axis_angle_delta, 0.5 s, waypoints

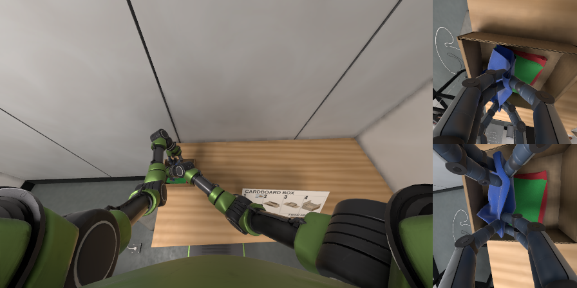R 459 271 98, 23 20 -95, 2 -98 -21, 0, tips 0 -13 146, 12 3 148, -12 4 146. L 542 274 97, -23 13 -96, 2 -99 -13, 0, tips 0 13 146, 12 -5 147, -12 -4 148. Base. Camera 106 2 971, 56 0 -83, -1 -100 0

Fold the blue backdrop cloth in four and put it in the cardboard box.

right position: 0.1 -3.2 -1.9; rotation: -0.98 -0.06 0.17 6.0; thumb: 0.0 0.5 -0.2; index: 0.0 -0.8 -0.3; middle: 0.0 -0.4 -0.2
left position: 0.1 -3.1 -1.9; rotation: -0.98 -0.01 0.22 4.2; thumb: 0.0 -0.6 -0.2; index: 0.0 0.3 -0.1; middle: 0.0 0.7 -0.3
base: 0.0 0.0 0.0
